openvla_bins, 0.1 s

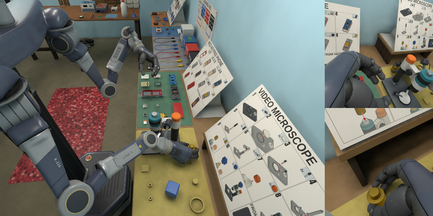R 134 186 823, 50 7 86, 74 48 -47, 28, tips 15 25 124, 24 67 125, 6 68 125, -10 40 63, -21 39 57. L -68 -168 854, -6 98 -17, -100 -5 5, 30, tips 15 -24 124, 24 -69 125, 6 -69 125, -10 -40 66, -22 -39 60. Base. Camera 739, 1 -71 -71

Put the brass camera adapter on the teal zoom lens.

128 128 128 128 128 128 35 128 128 128 128 128 128 128 128 128 128 128 128 128 128 127 128 128 128 128 128 128 80 128 128 128 128 128 128 128 128 128 128 128 128 128 128 128 128 128 128
